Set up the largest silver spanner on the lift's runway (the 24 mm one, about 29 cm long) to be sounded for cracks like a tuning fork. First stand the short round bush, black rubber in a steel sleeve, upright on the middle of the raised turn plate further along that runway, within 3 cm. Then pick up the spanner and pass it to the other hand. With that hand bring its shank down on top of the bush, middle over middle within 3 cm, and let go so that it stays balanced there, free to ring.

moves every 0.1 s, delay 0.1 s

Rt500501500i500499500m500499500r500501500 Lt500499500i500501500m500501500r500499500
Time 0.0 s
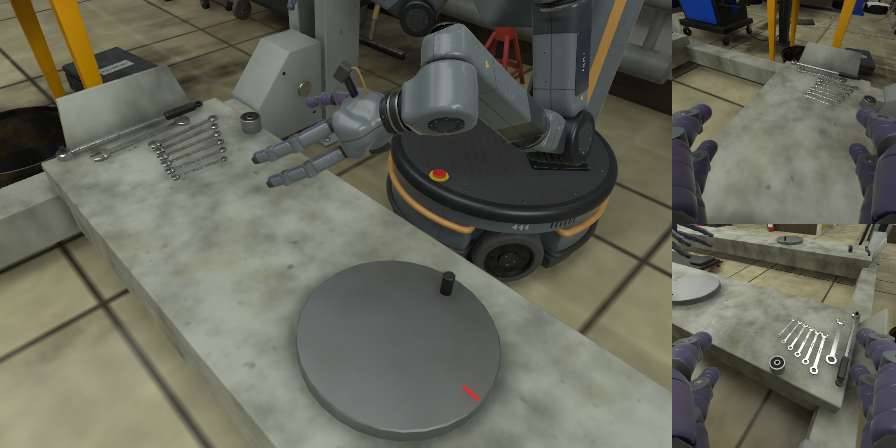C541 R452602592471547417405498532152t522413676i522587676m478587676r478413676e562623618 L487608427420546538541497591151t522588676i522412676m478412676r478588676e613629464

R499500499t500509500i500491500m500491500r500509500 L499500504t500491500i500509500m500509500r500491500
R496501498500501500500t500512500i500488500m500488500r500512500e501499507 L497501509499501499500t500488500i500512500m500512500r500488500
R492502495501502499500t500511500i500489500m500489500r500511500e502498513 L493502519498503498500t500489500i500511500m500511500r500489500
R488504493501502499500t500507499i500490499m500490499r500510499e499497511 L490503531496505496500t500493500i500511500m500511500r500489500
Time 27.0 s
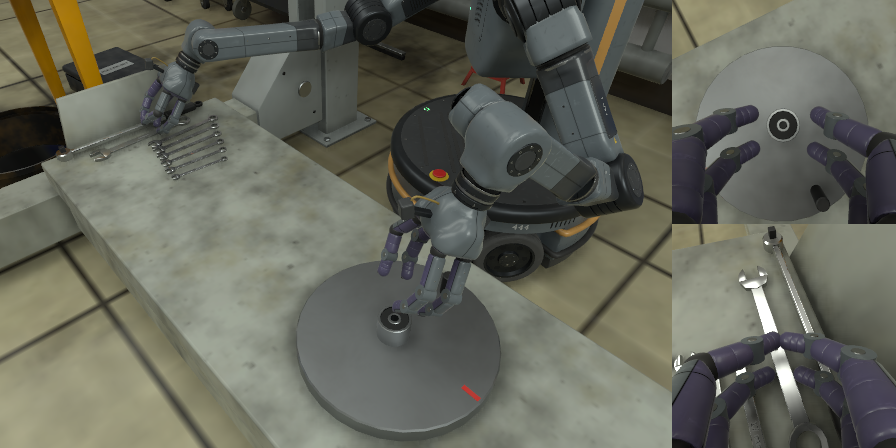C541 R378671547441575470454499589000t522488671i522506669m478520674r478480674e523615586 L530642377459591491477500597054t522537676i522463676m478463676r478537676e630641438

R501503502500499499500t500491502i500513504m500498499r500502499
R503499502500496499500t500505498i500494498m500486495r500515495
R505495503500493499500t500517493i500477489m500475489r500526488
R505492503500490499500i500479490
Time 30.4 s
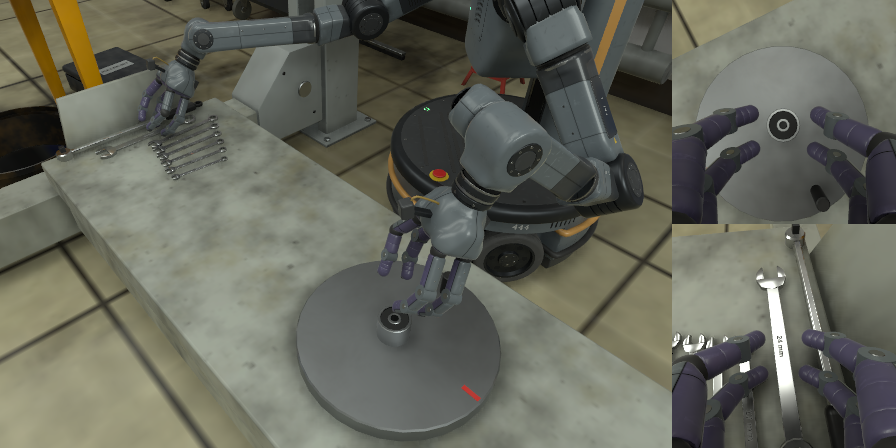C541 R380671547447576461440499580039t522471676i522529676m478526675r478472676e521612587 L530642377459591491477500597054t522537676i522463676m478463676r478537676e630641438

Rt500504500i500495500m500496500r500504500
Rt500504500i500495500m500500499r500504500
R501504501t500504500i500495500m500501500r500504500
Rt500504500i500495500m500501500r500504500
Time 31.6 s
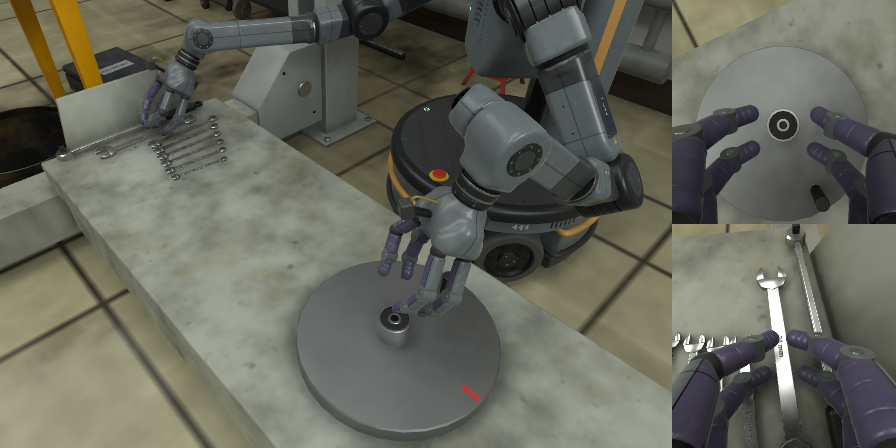C541 R380671547447575461440500580005t522487676i522511676m478524676r478476676e521612587 L530642377459591491477500597054t522537676i522463676m478463676r478537676e630641438

Rt500504500i500496500
Rt500504500
Rt500501499i500497498m500498499r500502499
Rt500502498i500494497m500496499r500504499
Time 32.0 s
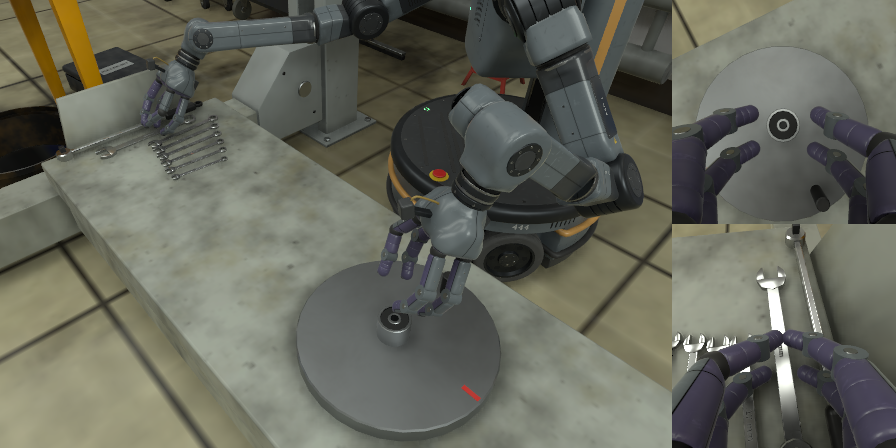C541 R380671547447575461440500580000t522491675i522507676m478524675r478477675e521612587 L530642377459591491477500597054t522537676i522463676m478463676r478537676e630641438

Rm500496499
Rt500503499m500495499r500505499
hold
Rm500496499
hold
hold
hold
hold
hold
hold
hold
Rt500502499
hold
Ri500496498
hold
hold
Rt500502499
hold
hold
hold
hold
hold
hold
hold
hold
hold
hold
hold
hold
Rt500501499
hold
hold
Ri500497499
hold
hold
hold
Rt500502499
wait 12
R503503502500499499500
R505503503501497499500
R508503506502496498500
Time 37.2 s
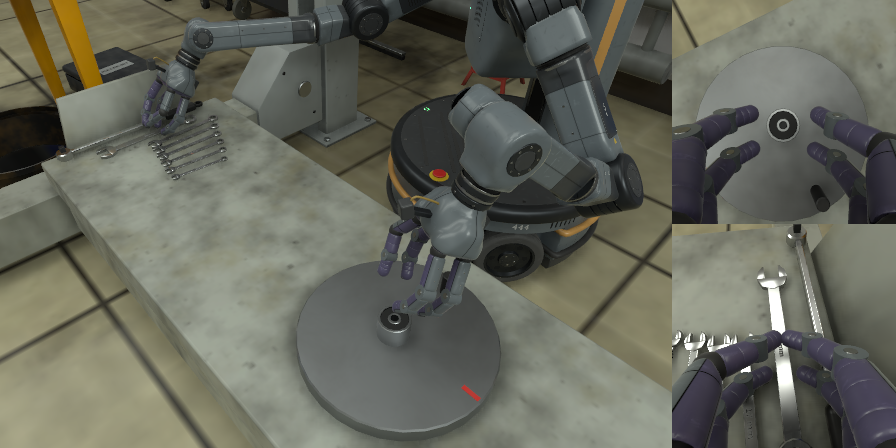C541 R381671547448576460438499579000t522490675i522506675m478523675r478477675e521613588 L530642377459591491477500597054t522537676i522463676m478463676r478537676e630641438

R512503510502495496500e502507512
R517504514503494495500e504511515
R521504518505495494500
R524504523506497493500i500496498
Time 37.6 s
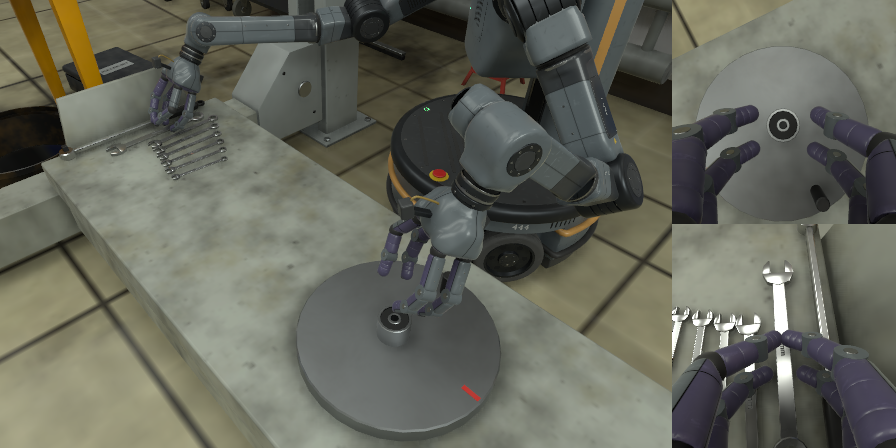C541 R386672551455580460433499574000t522490675i522506675m478523675r478478675e522616592 L530642377459591491477500597054t522537676i522463676m478463676r478537676e630641438

R525504527506498493500t500503499
R526504528506498493500
R526504528506498492500t500503500
R525504527506499492500
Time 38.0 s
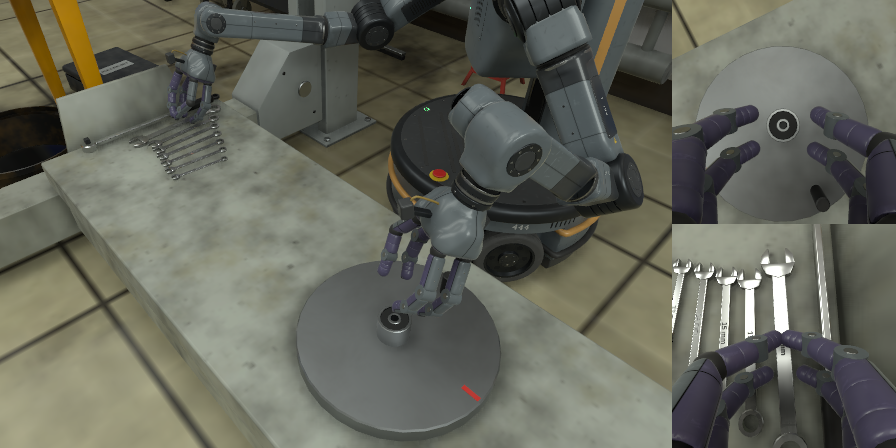C541 R397672562464587466430499572000t522490675i522506675m478523675r478478675e527624598 L530642377459591491477500597054t522537676i522463676m478463676r478537676e630641438

R525504526505500493500t500502499
R524505525505500494500t500502499i500496499
R521505523504500494500
R517505519503500495500
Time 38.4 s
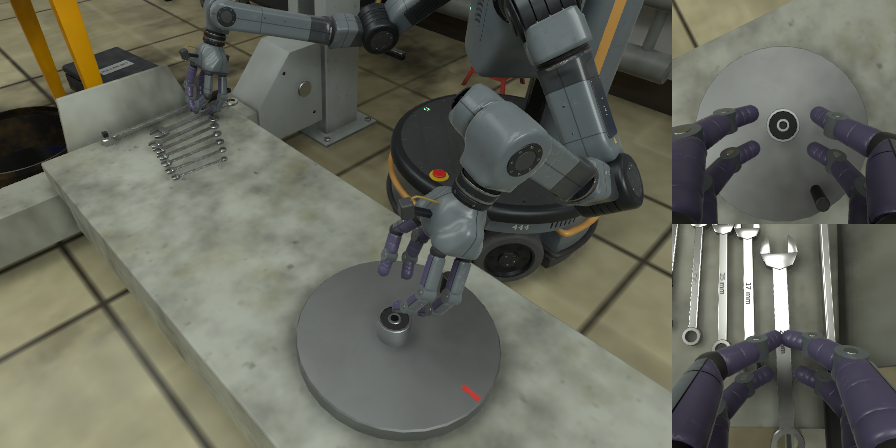C541 R407672572471592473429499571000t522490675i522507676m478521674r478478675e531629604 L530642377459591491477500597054t522537676i522463676m478463676r478537676e630640438

R513505514502500496500m500499500
R509505510501500497500
R505505506t500502499i500497498
R503505503500500498500t500495500i500505500m500503501r500499500
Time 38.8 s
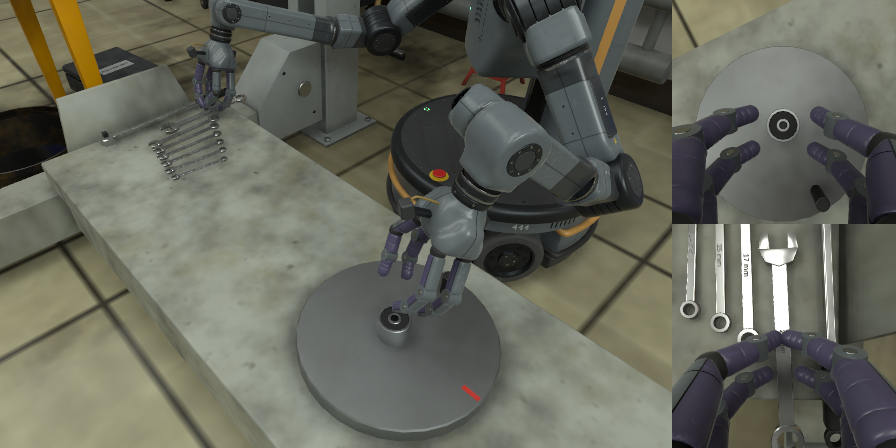C541 R412672577474594476429499571000t522490675i522506676m478520674r478478675e533632607 L530642377459591491477500597054t522537676i522463676m478463676r478537676e630641438

Rt500483501i500518501m500509502r500492501
Rt500479501i500527501m500513502r500488501
Rt500482500i500523500m500514501
Rm500514501
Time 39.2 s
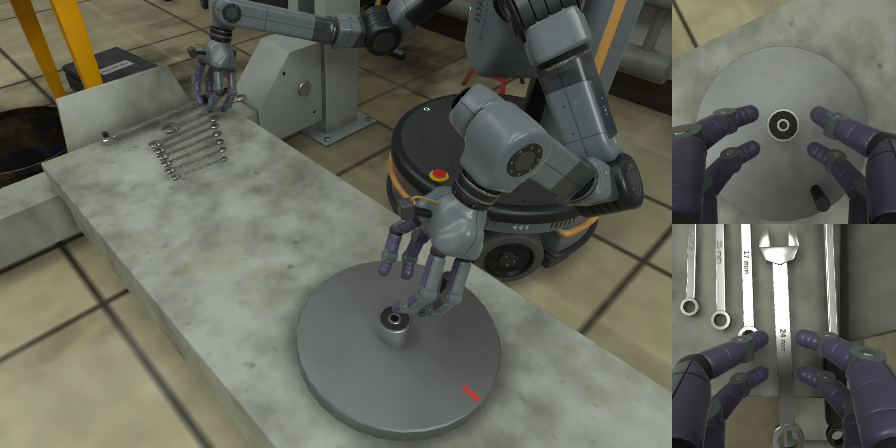C541 R412673577475594476429499571036t522472676i522526676m478525675r478470676e533632607 L530642377459591491477500597054t522537676i522463676m478463676r478537676e630640438

Ri500504500m500512501r500497500
Ri500501500m500509500
R501503502r500497500
R502502502501500499500m500505501
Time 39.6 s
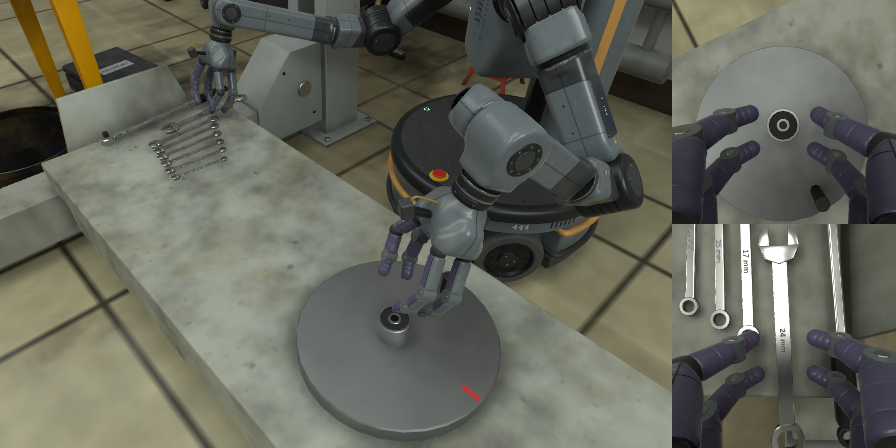C541 R412673577476594476429500571050t522466676i522534676m478536676r478468675e533632607 L530642377459591491477500597054t522537676i522463676m478463676r478537676e630641438

R503500503m500503501r500497501
R505498505502500497500
R507495508504500495500m500501500r500499500
R511493511505500494500m500498500r500501500
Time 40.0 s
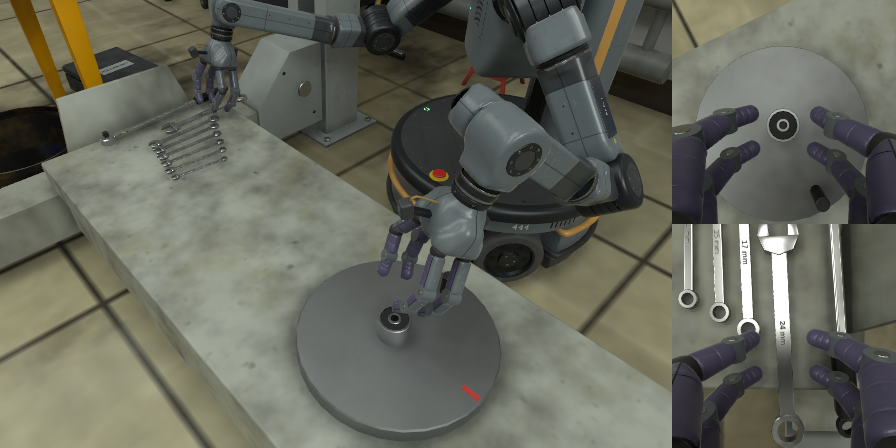C541 R414672579479595479429500571050t522466676i522534676m478539676r478465676e533631608 L530642377459591491477500597054t522537676i522463676m478463676r478537676e630641438

R514494515506500494500m500496500
R517497517507500493500m500496500
R519500518508500492500m500497500
R517501517507500492500e499497509
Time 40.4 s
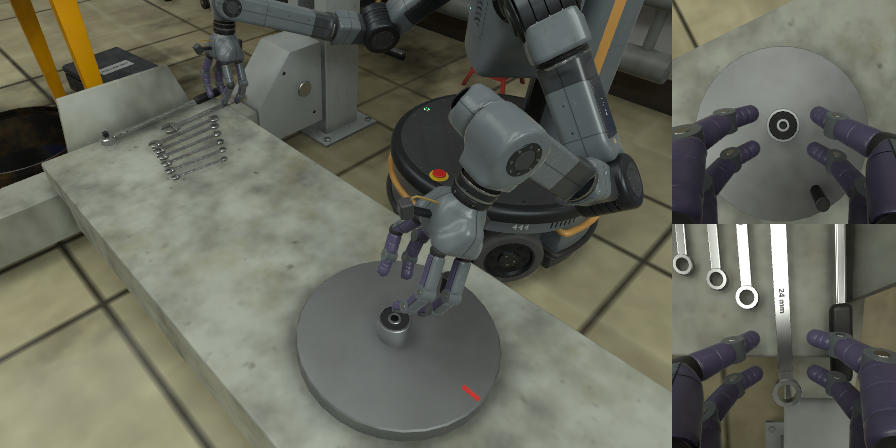C541 R422671588489599490429499571050t522466676i522534676m478535676r478465676e533631610 L530642377459591491477500597054t522537676i522463676m478463676r478537676e630641438

R514500514506500493500
R510499510504500495500
R506500506502500497500
R503501503
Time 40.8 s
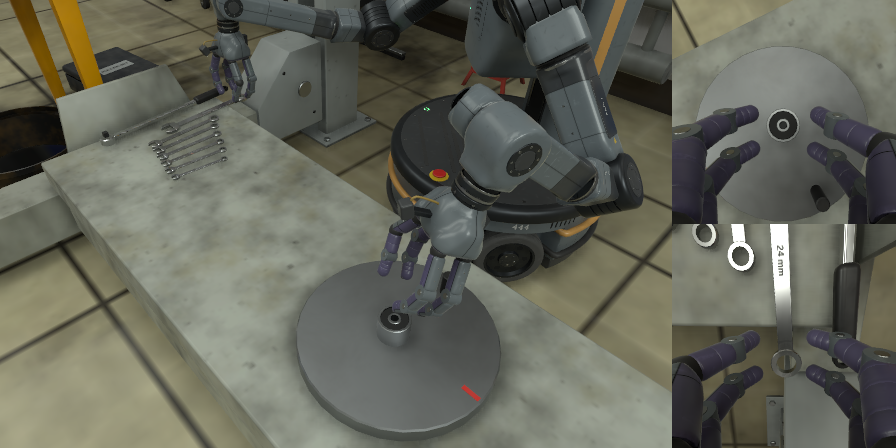C541 R427671592496600496429500571050t522466676i522534676m478534676r478466676e533630613 L530642377459591491477500597054t522537676i522463676m478463676r478537676e630640438

hold
hold
hold
R500497500499500501500t500502500i500497499m500496499r500503499
R499494501497500503500t500505499i500492498m500492498r500508498
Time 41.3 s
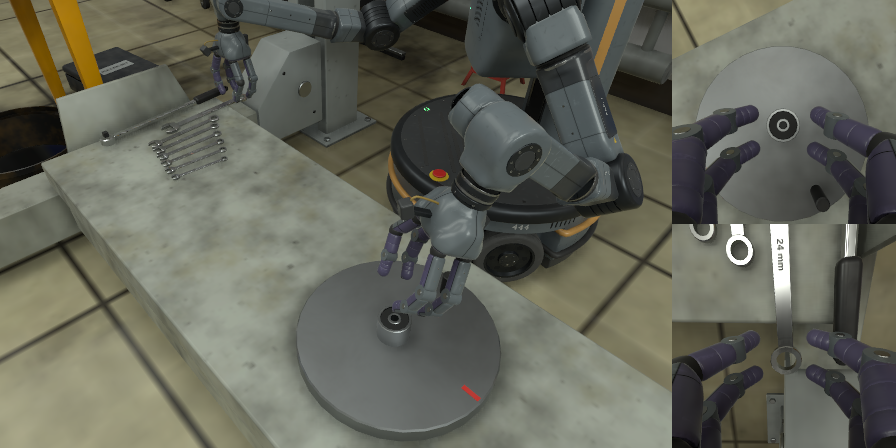C541 R427670593496600496429500571049t522466676i522533676m478534676r478466676e533630613 L530642377459591491477500597054t522537676i522463676m478463676r478537676e630640438

R495492503495499506500t500501500i500498500m500497500r500503500
R490491506493498509500i500502501m500502501r500499501
R485492510490498511500
R481493513489498513500
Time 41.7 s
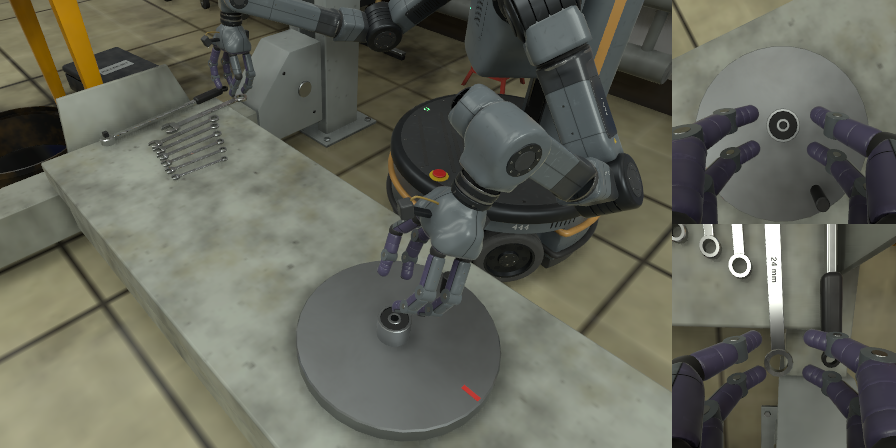C541 R424667594486598487428499569045t522468676i522531676m478531676r478469676e535632615 L530642377459591491477500597054t522537676i522463676m478463676r478537676e630640438

R478496515490498514500m500501500
R478500516490498513500
R482505513491498510500
R487510509493499508500
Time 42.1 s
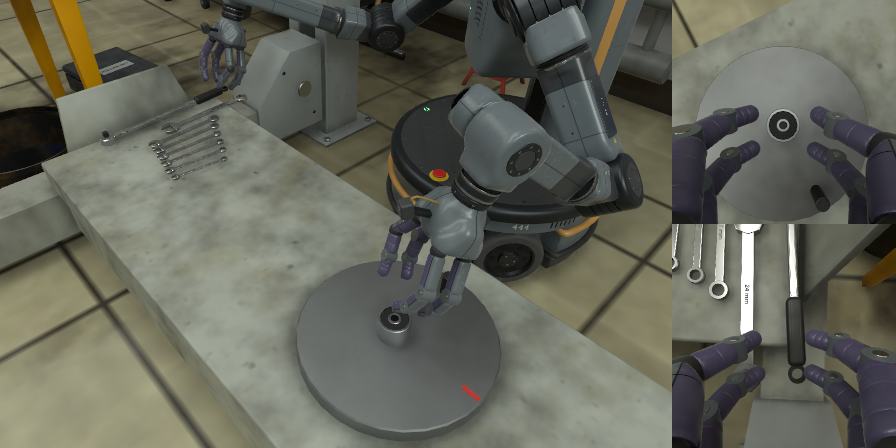C541 R414666600469591472426496568046t522467676i522533676m478533676r478468676e538634620 L530642377459591491477500597054t522537676i522463676m478463676r478537676e630641438

R492513505496499506500
R496513502498500503500
R499509500
R500506500500500501500
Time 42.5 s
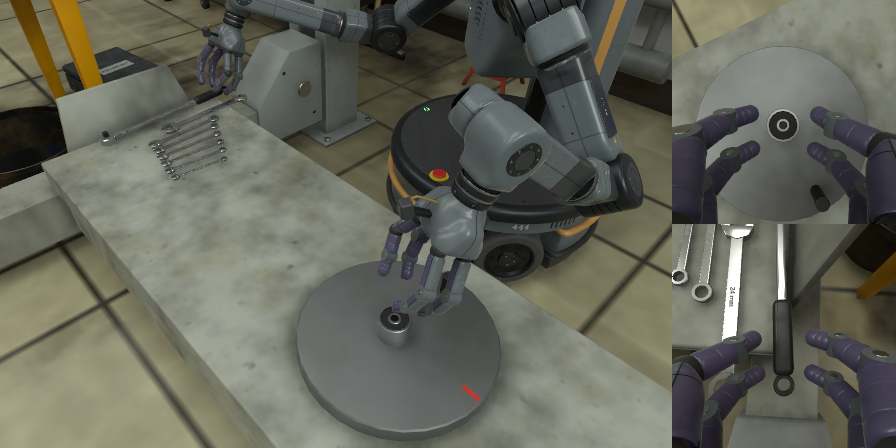C541 R410671602464587466426495567046t522467676i522533676m478533676r478468676e540636620 L530642377459591491477500597054t522537676i522463676m478463676r478537676e630641438

hold
hold
hold
R499500498t500504500i500495500m500494500r500505500
R498500497
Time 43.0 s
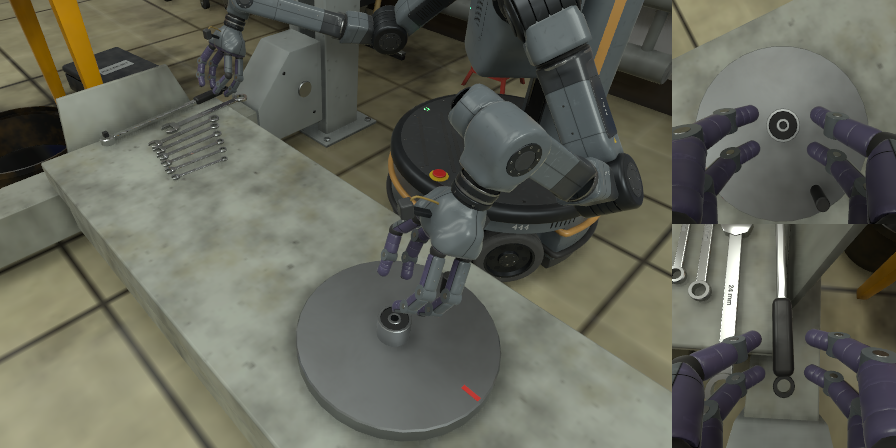C541 R410672602463586466426494567046t522467676i522533676m478533676r478468676e541636620 L530642377459591491477500597054t522537676i522463676m478463676r478537676e630641438

R497499496t500505500i500495500r500505500
R497499496t500502500i500497499m500497499r500503499
Rt500507498i500490497m500490497r500510497
Rt500502499i500497499m500496499r500503499
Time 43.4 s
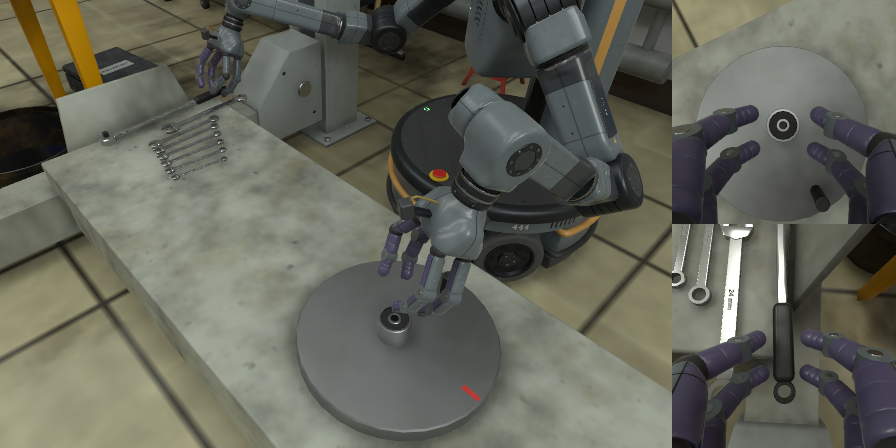C541 R409672600463587466426494567036t522472676i522527676m478527676r478473676e540636620 L530642377459591491477500597054t522537676i522463676m478463676r478537676e630640438

Rt500505499i500492498m500492498r500508498
Rt500501502i500499502m500503502r500497502
Ri500499502
Rt500503501i500499502
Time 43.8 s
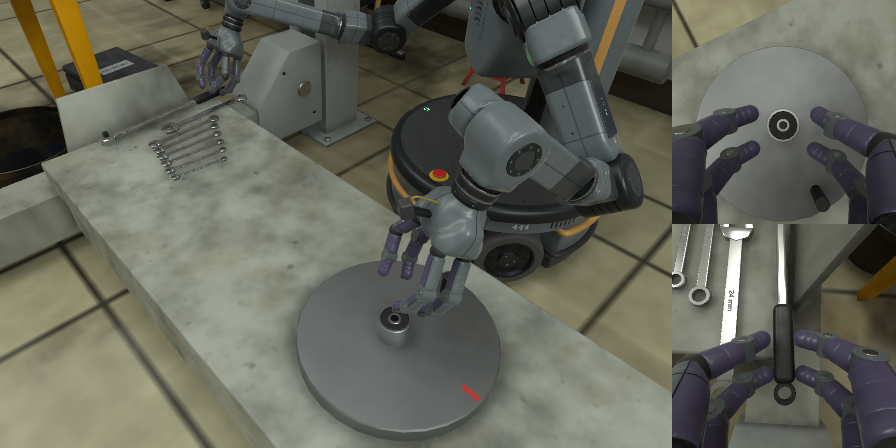C541 R409672600463587466426494567024t522477676i522520675m478523675r478477675e540636620 L530642377459591491477500597054t522537676i522463676m478463676r478537676e630640438

Rt500505500i500496500m500502500r500498500
Rt500506500i500495500
Rt500505500i500495500
Rt500505500i500495500
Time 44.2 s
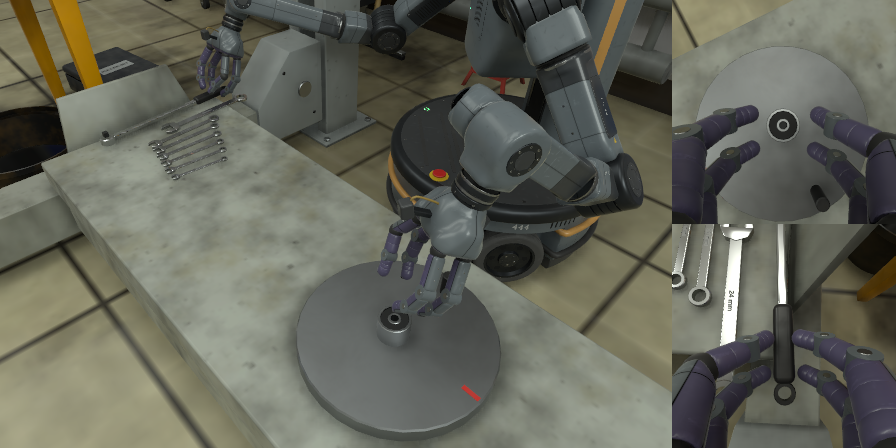C541 R409672600463587466426494567017t522482676i522518676m478525676r478475676e540636620 L530642377459591491477500597054t522537676i522463676m478463676r478537676e630641438

Rt500505500i500495500
Rt500505500i500495500
Rt500505500i500495500
Rt500505500i500495500
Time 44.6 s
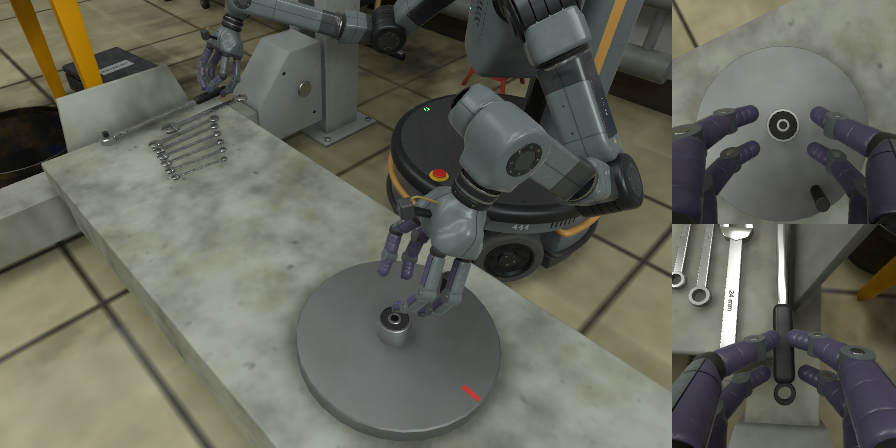C541 R409672600463587466426494567003t522489676i522511676m478525676r478475676e540636620 L530642377459591491477500597054t522537676i522463676m478463676r478537676e630641438

Rt500503499i500495498m500495499r500505499
Rt500511494i500484492m500482494r500518494
Rt500503500i500497500m500495500r500504500
Rt500501500i500499500m500501501r500499501
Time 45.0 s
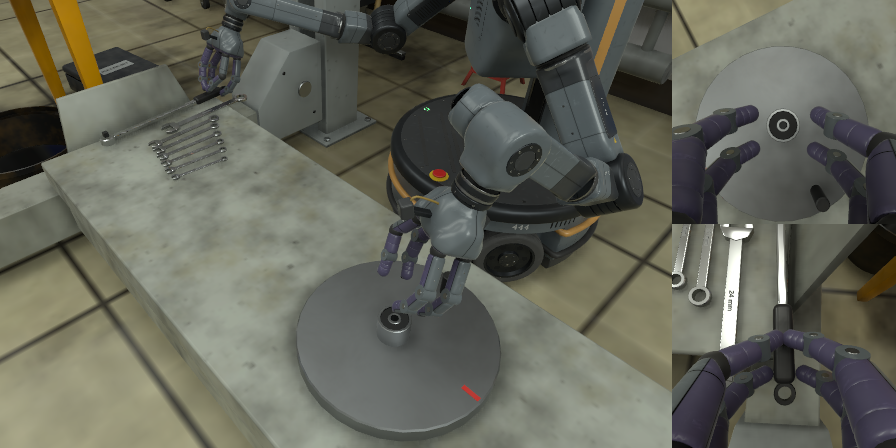C541 R409672600463587466426495567000t522493675i522507675m478520675r478480675e540636620 L530642377459591491477500597054t522537676i522463676m478463676r478537676e630641438

Rt500502499i500496499m500498500r500502500
Rm500497499
Rt500504499i500494498m500496499r500504499
Rm500496499r500504499
hold
Rt500504498
hold
Rt500503498i500495498
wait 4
Ri500496498
Rt500503499
hold
hold
Rt500502498
hold
hold
hold
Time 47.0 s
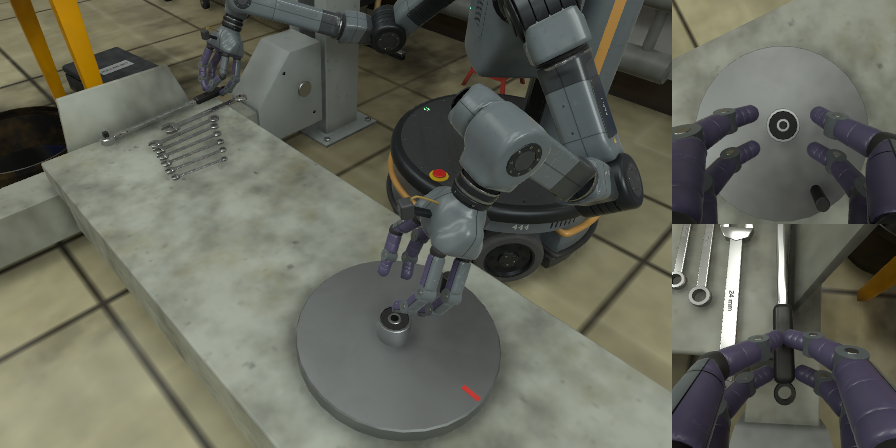C541 R409672600463587466426494567000t522492675i522508675m478521676r478479676e540636620 L530642377459591491477500597054t522537676i522463676m478463676r478537676e630641438

Rt500503499
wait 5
Ri500497499
hold
Rt500502499
Ri500497498
hold
hold
Ri500497499
hold
hold
R500500498
R499500496500501500500
R499499491500502500500
R497499487500502500500
R495499484499502500500
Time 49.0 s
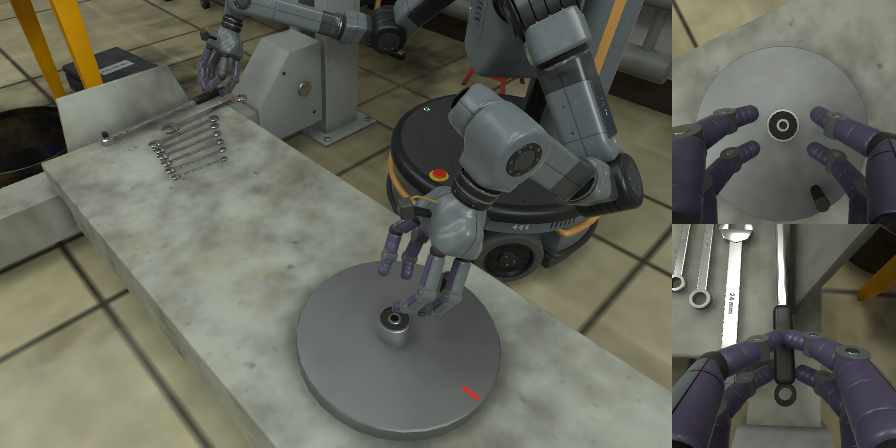C541 R409671597463587467427495568000t522492675i522508675m478521676r478479675e539636618 L530642377459591491477500597054t522537676i522463676m478463676r478537676e630641438

R492499482499503501500
R488499479
R486500479500501501500
R486500482
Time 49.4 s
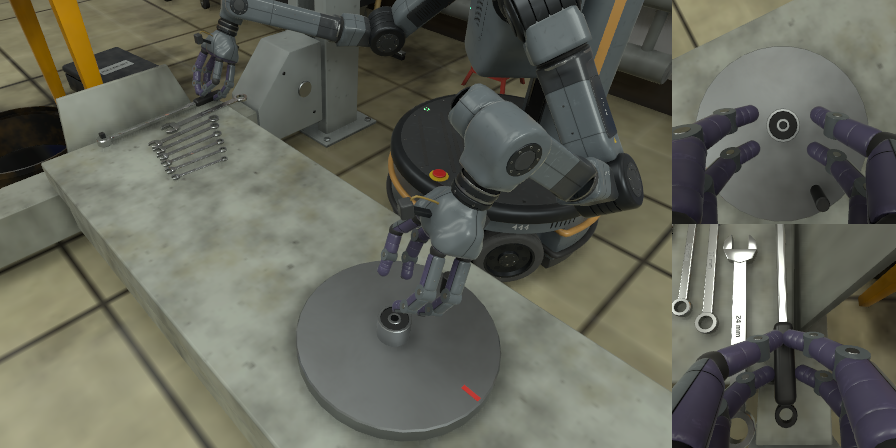C541 R405671591461586467429495570000t522492675i522508675m478521676r478479675e537635614 L530642377459591491477500597054t522537676i522463676m478463676r478537676e630641438

R487500483499501501500
R490500486
R492501490
R495500494
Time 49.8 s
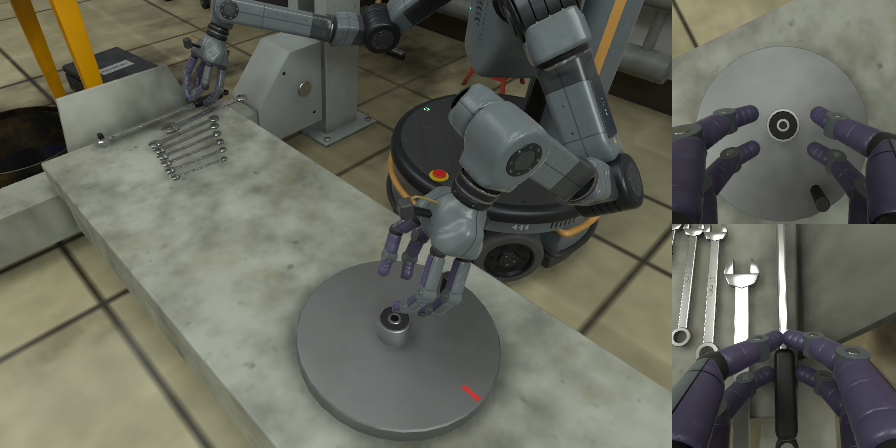C541 R400671583460586467430495571000t522492675i522508675m478522676r478480675e533631610 L530642377459591491477500597054t522537676i522463676m478463676r478537676e630640438

R497500497
Rt500497500i500503500m500498499r500501500
Rt500487501i500514501m500502500r500497500
Rt500482500i500520501m500505500r500494500
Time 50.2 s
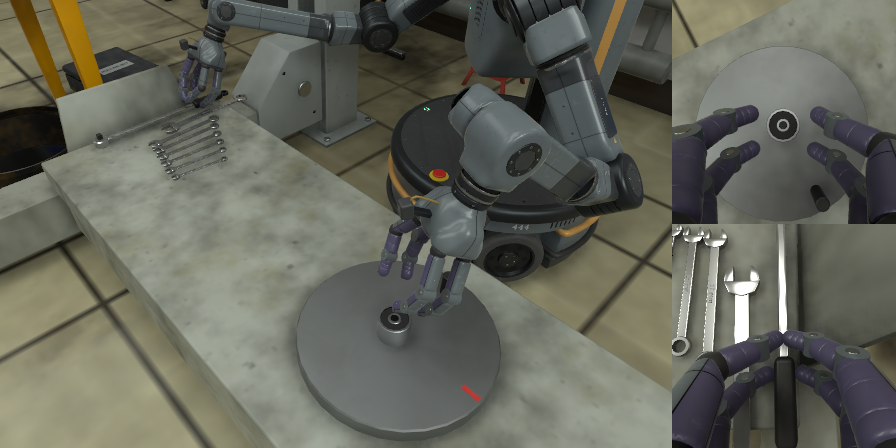C541 R398671582460586467430495571000t522491675i522508675m478521676r478479676e532629608 L530642377459591491477500597054t522537676i522463676m478463676r478537676e630641438

Rt500484500m500505500r500494500
R500500500t500492500
R500500500
hold
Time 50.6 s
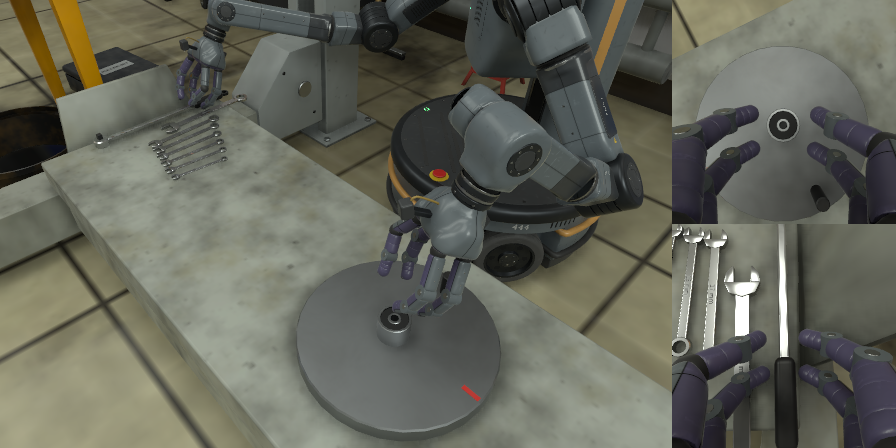C541 R398671581460586467430495571035t522472676i522526676m478526676r478473676e532630608 L530642377459591491477500597054t522537676i522463676m478463676r478537676e630641438

Ri500502500
R501498501t500501500
R503495503501501499500
R506490505501500498500t500501500
R509487506502500497500t500496500i500506499m500505500r500495500
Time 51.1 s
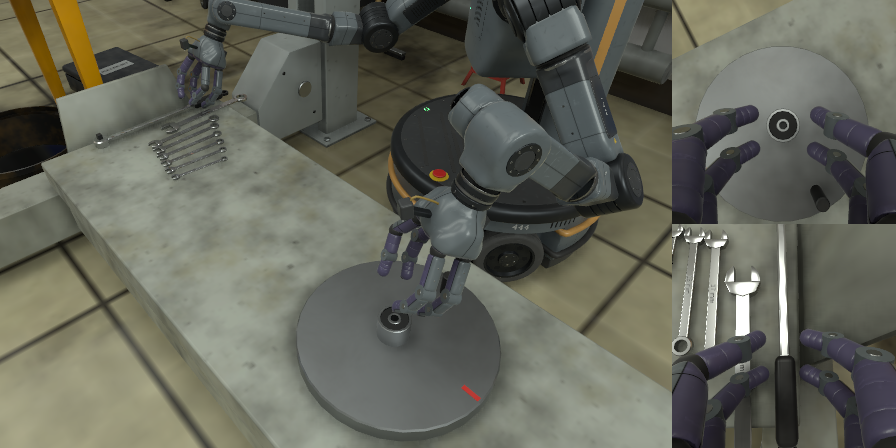C541 R399670582460586468431494572036t522472676i522527676m478527676r478473676e532630609 L530642377459591491477500597054t522537676i522463676m478463676r478537676e630641438

R514488508504500494500t500493500i500507500m500507500r500493500
R520491509506499491500
R526495510509499489500
R529500510510499486500i500501500
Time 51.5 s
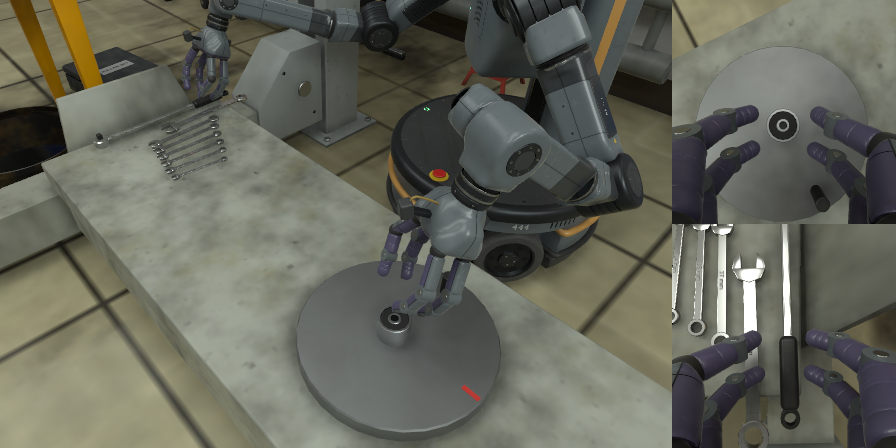C541 R407665586469592475429496571049t522466676i522534676m478533676r478466676e532630611 L530642377459591491477500597054t522537676i522463676m478463676r478537676e630641438

R530504509510499485500
R529506508510499486500
R525508507510499488500
R520509506508500490500
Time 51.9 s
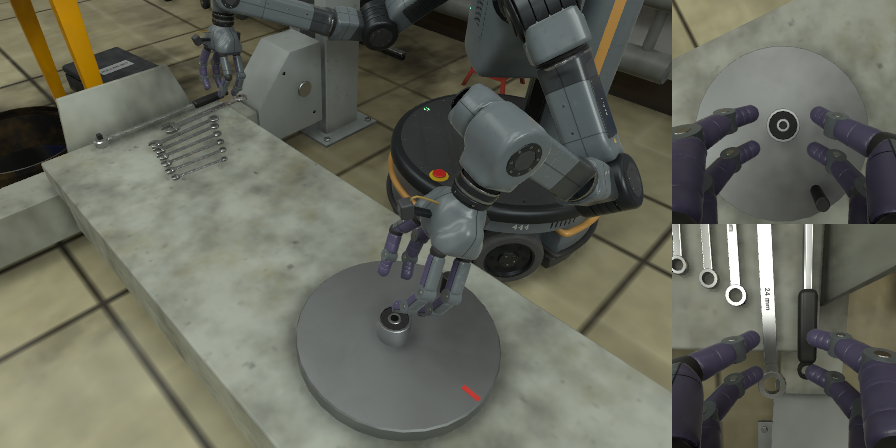C541 R419667590486598487428499570050t522466676i522534676m478534676r478466676e532629611 L530642377459591491477500597054t522537676i522463676m478463676r478537676e630641438

R514509503506500493500
R509506502504500496500
R504504501e500499503
R501502500
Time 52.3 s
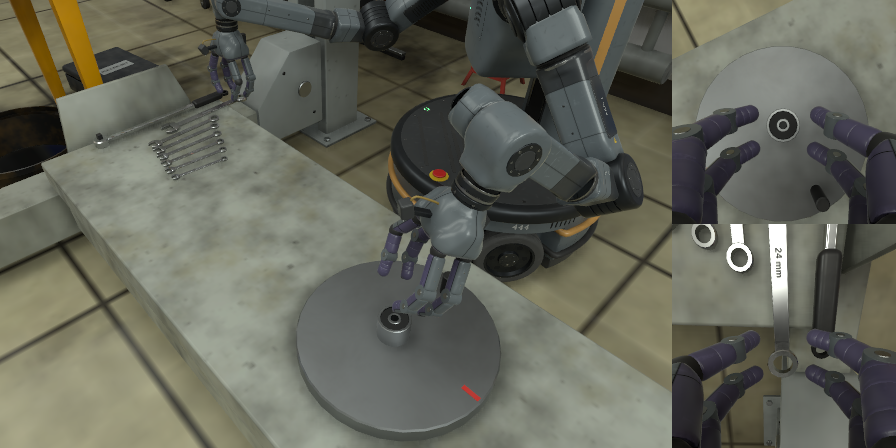C541 R426670592496600497428499569049t522466676i522534676m478534676r478466676e532630611 L530642377459591491477500597054t522537676i522463676m478463676r478537676e630640438

hold
hold
R500499501t500508500i500493500m500492500r500508500
R501497503500500499500t500512500i500489500m500488500r500512500
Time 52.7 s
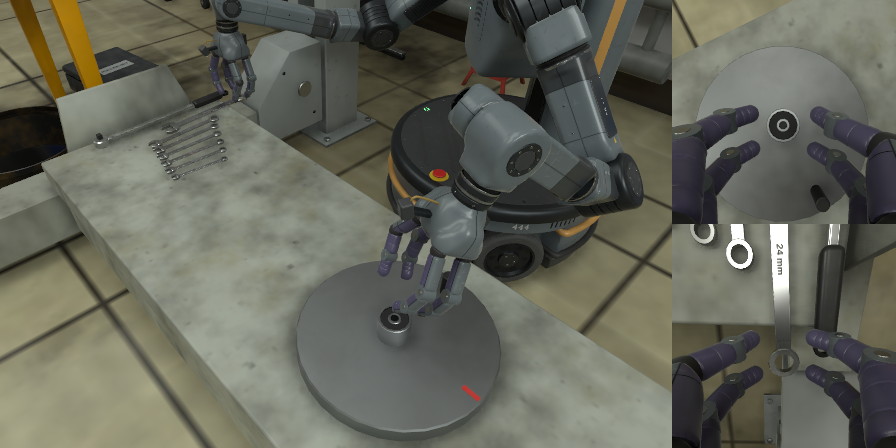C541 R426670593496600497428499570046t522468676i522532676m478532676r478467676e532629612 L530642377459591491477500597054t522537676i522463676m478463676r478537676e630640438

R501495508t500512500i500489500m500488500r500512500
R500494513t500511500i500489500m500488500r500512500
R500496519500501500500t500503499i500496499m500495499r500505499
R500498523t500510497i500485495m500485495r500515495
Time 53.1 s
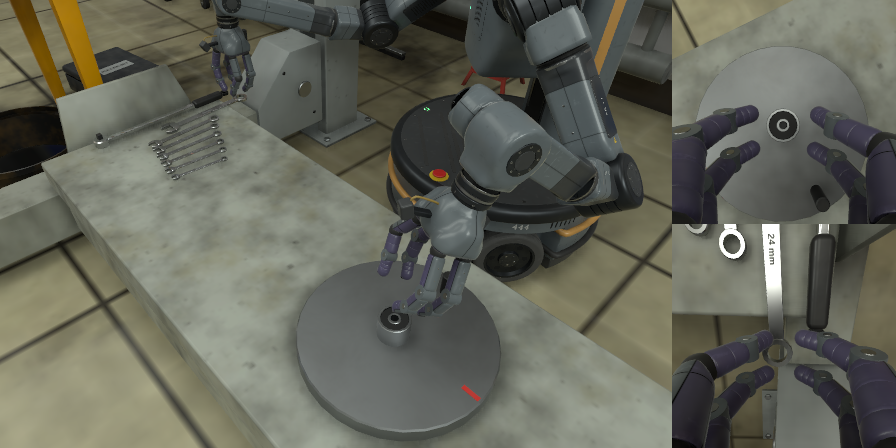C541 R427668598497600497429500570019t522482676i522519675m478518676r478481676e532629614 L530642377459591491477500597054t522537676i522463676m478463676r478537676e630640438

R499500525500501499500t500501500i500499500m500498500r500502500
R499502524t500507498i500491497m500490497r500510497
R499504519t500498502i500503503m500504503r500496503
R499507514t500502499i500497499m500497499r500503499
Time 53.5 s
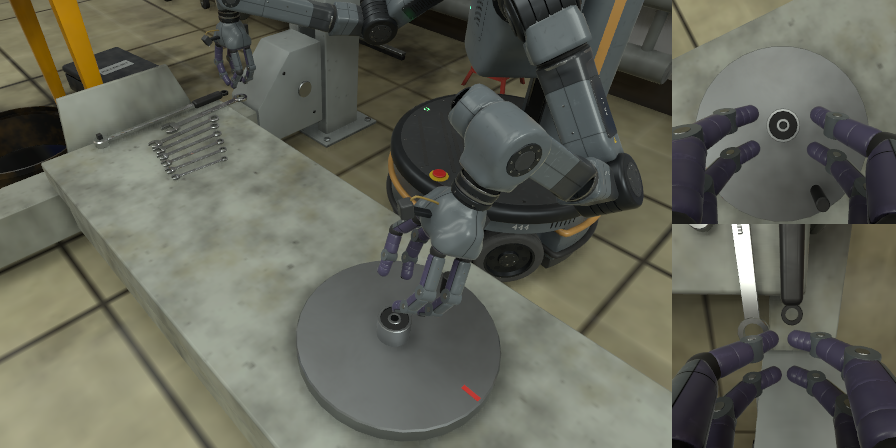C541 R426669607498600497429501571006t522487674i522512673m478510673r478489673e532628617 L530642377459591491477500597054t522537676i522463676m478463676r478537676e630640438

R499509507t500497501i500504502m500506502r500495502
R500509501t500498501
R498508497
R495506495r500498501
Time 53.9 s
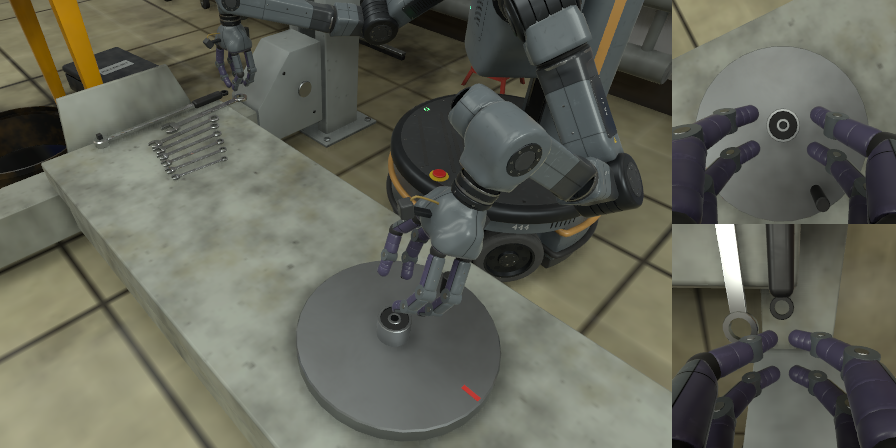C541 R426673610498600497429501571012t522484675i522515675m478515675r478485675e533628619 L530642377459591491477500597054t522537676i522463676m478463676r478537676e630640438

R493503493
R491501491
R489500489500501501500
R488500487
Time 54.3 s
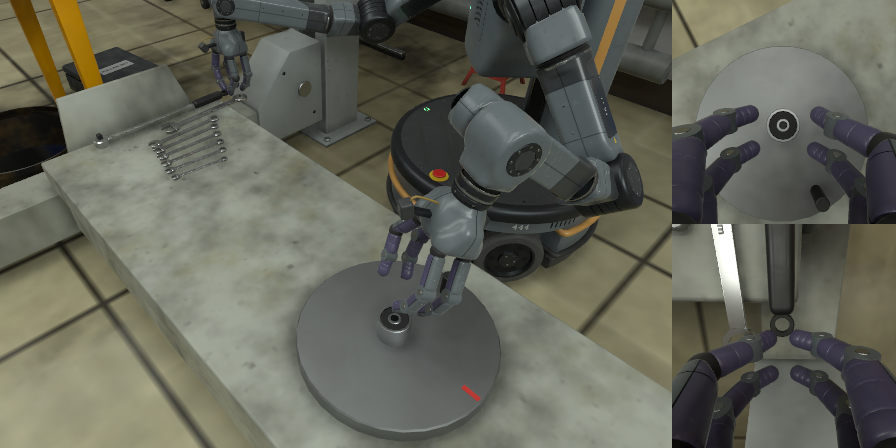C541 R422674606498600497430500571014t522484676i522516675m478516676r478484676e529625615 L530642377459591491477500597054t522537676i522463676m478463676r478537676e630640438

R486499485i500500501
R485500484
R485500483500501500500
R486500484
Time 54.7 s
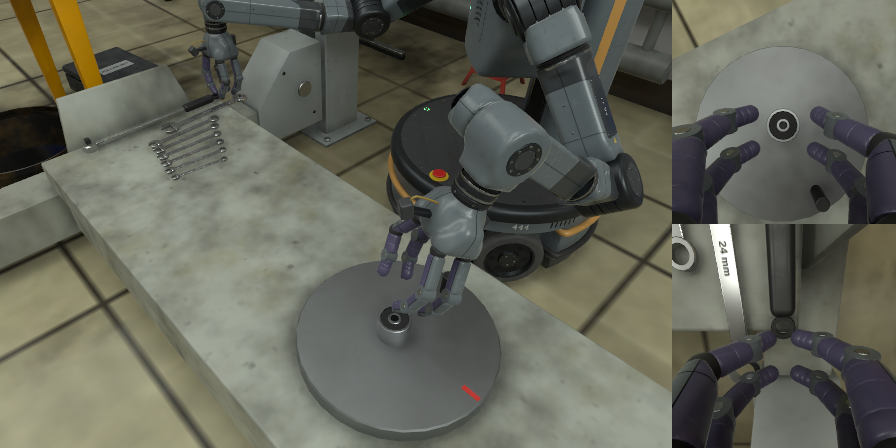C541 R416674600498600497430500571015t522483676i522517676m478516676r478484676e525621611 L530642377459591491477500597054t522537676i522463676m478463676r478537676e630640438

R486499485
R487499486
R489500488i500498499
R491500491
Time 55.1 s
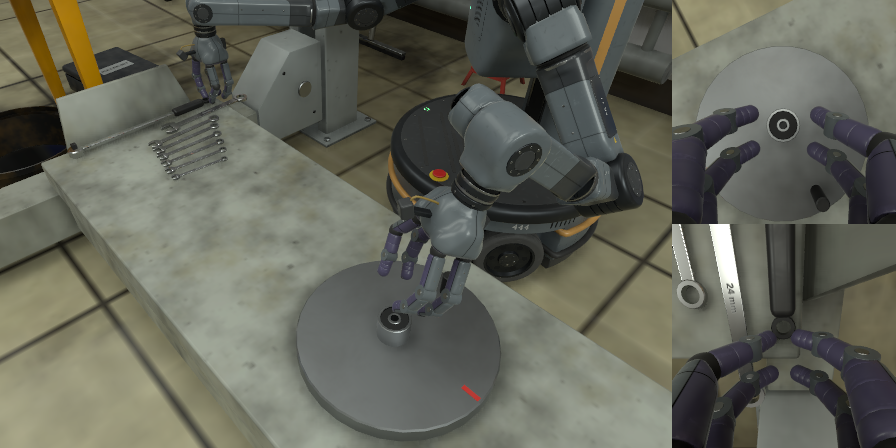C541 R411674593498600497430501572015t522483676i522517677m478516676r478484676e520612603 L530642377459591491477500597054t522537676i522463676m478463676r478537676e630640438

R494500494t501501500
R497500496i500498499
hold
Rt500502499
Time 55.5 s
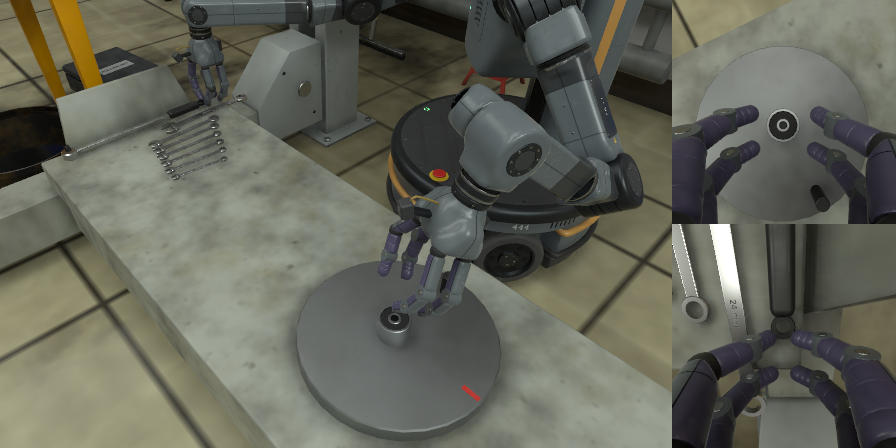C541 R408674591498600497430500572014t523483676i522517676m478516676r478484676e518607600 L530642377459591491477500597054t522537676i522463676m478463676r478537676e630640438

hold
hold
R500498501t500492499i500507499m500508500r500491500
R502496502t500481499i500518499m500517500r500483500
R504494503t500479499i500520499m500516500r500484500
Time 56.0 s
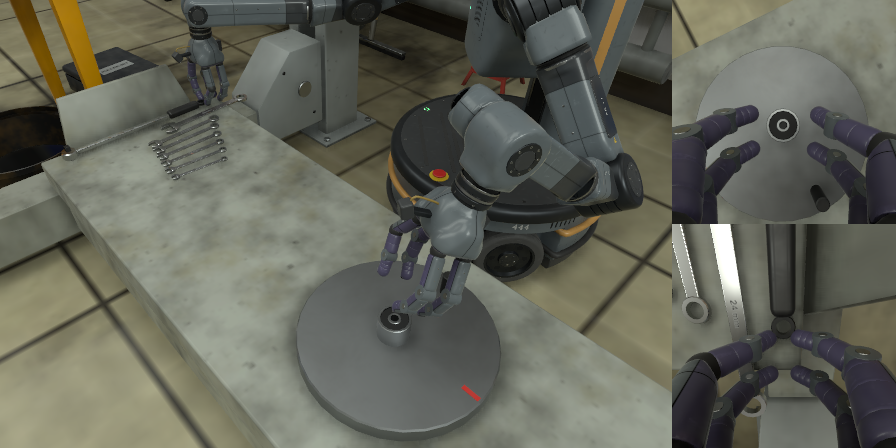C541 R408674591498600497430500572017t522482676i522518676m478518676r478482676e518607600 L530642377459591491477500597054t522537676i522463676m478463676r478537676e630640438

R507494504t500490500i500512500
R511494504t500499501i500503501r500494500
R515494503500499500500m500502500
R518497502r500499500
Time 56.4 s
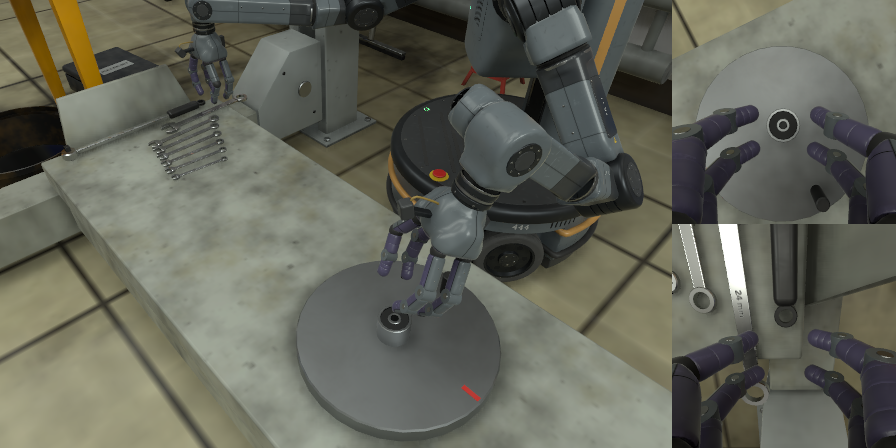C541 R411671592497600497430500572052t522465675i522535675m478533676r478467676e520613604 L530642377459591491477500597054t522537676i522463676m478463676r478537676e630640438

R520499501500499499500
R521500501500498499500e515520513
R521501500
R518503500500499499500
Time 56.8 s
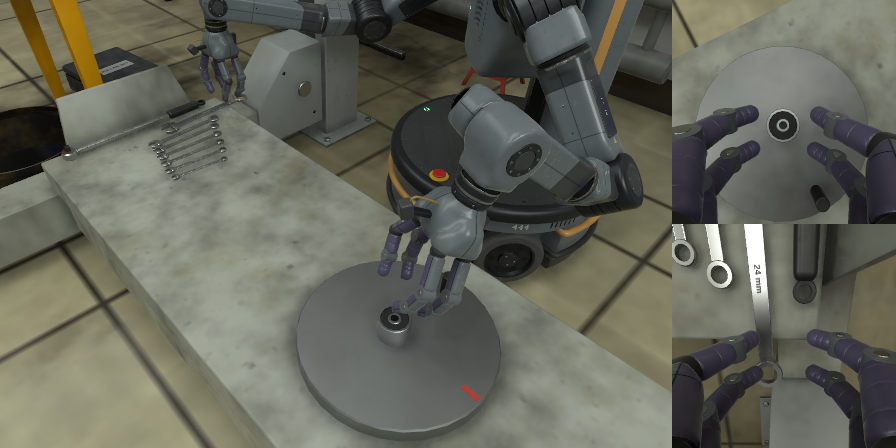C541 R420670593497600497429500570050t522466676i522534676m478534676r478466676e527624609 L530642377459591491477500597054t522537676i522463676m478463676r478537676e630640438

R513505499500499499500
R508508499
R504510500
R502510500
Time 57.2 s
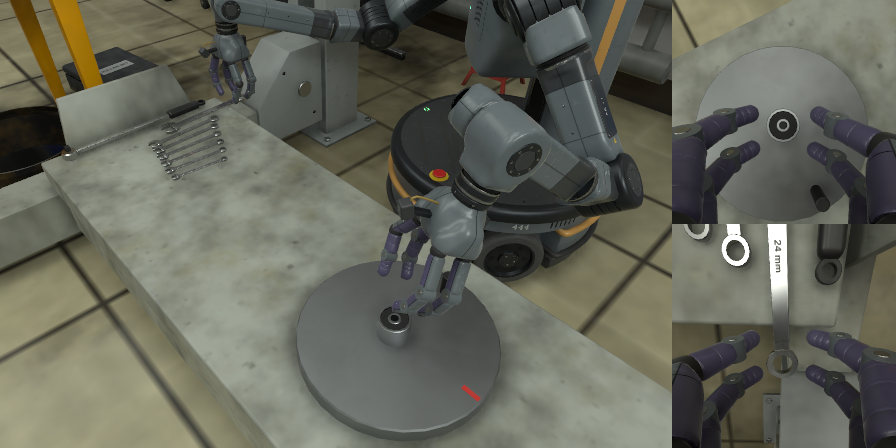C541 R426673593497600498428500569049t522466676i522534676m478534676r478466676e532630612 L530642377459591491477500597054t522537676i522463676m478463676r478537676e630640438

R500509500
R500507500
R500504500
hold
